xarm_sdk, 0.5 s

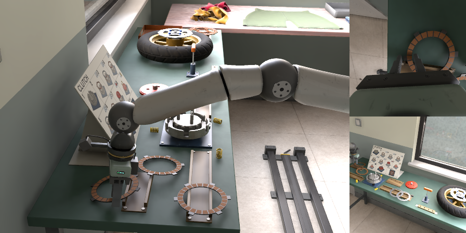R 779 124 26, 13 7 -99, 22 -98 -4, 32. Base. Camera 582 1007 700, 5 -90 -44, -100 -6 2
arm.set_servo_cartesian([779.3, 124.2, 26.3, -177.7, -7.9, 12.3])
arm.set_gripper_position(250)
base.move(0.0, 0.0, 0.0)

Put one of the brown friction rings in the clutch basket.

arm.set_servo_cartesian([780.3, 124.3, 32.8, -177.7, -8.1, 12.1])
arm.set_gripper_position(111)
